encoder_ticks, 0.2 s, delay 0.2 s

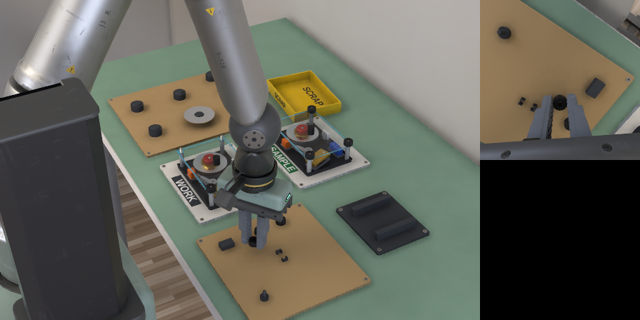R joints 85 27 -14 140 24 16 -67, -2 -319 840, 0 1 -100, 80 59 1, 17. Torso joints 528. Base. Camera -770 95 1657, 71 -36 -60, -46 -89 -2
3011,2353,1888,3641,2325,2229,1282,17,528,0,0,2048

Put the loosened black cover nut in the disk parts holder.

3027,2390,1912,3640,2367,2188,1305,9,528,0,0,2048
